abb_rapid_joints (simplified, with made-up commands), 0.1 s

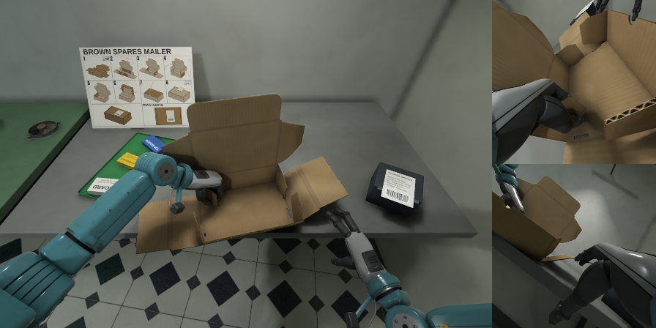R joints 55 56 -117 107 -68 -69 141, 442 -222 821, 69 25 -67, 68 8 73, 96, tips 15 -14 122, 21 108 123, 4 108 124. L joints 44 19 -40 75 52 -60 -28, 562 97 817, 4 -2 -100, -58 81 -4, 0, tips 17 -39 123, 21 -53 124, 5 -50 123. Torso joints 320. Base. Head 0 45. Camera 143 0 1379, 71 0 -70, 0 -100 0
T_ROB_R: MoveAbsJ [54.6,55.9,-116.7,106.7,-67.9,-68.7,141.0], v10, fine, tool0;
T_ROB_R: g_MoveTo 96.0;
T_ROB_R: Set_thumb [15.0,-14.3,122.2];
T_ROB_R: Set_index [20.8,108.0,123.3];
T_ROB_R: Set_middle [3.8,108.1,123.9];
T_ROB_L: MoveAbsJ [44.3,18.8,-39.7,75.0,52.4,-59.9,-28.4], v10, fine, tool0;
T_ROB_L: g_MoveTo 0.0;
T_ROB_L: Set_thumb [16.8,-39.0,123.2];
T_ROB_L: Set_index [20.7,-53.4,124.4];
T_ROB_L: Set_middle [4.8,-50.4,123.5];
Set_torso [319.8];
Set_base [0.0,0.0,0.0];
Set_head [-0.1,44.7];

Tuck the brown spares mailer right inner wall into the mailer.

T_ROB_R: MoveAbsJ [54.1,51.3,-115.9,98.8,-67.2,-67.0,144.7], v400, fine, tool0;
T_ROB_R: g_MoveTo 95.9;
T_ROB_R: Set_thumb [15.0,-14.3,122.1];
T_ROB_R: Set_index [21.6,107.8,123.4];
T_ROB_L: MoveAbsJ [43.7,18.3,-40.1,72.9,52.7,-58.6,-30.1], v100, fine, tool0;
T_ROB_L: Set_thumb [16.7,-49.5,119.5];
T_ROB_L: Set_index [20.1,-46.0,121.6];
T_ROB_L: Set_middle [4.3,-49.5,123.3];
Set_torso [318.9];
Set_base [0.0,-0.1,0.0];
Set_head [0.0,44.7];
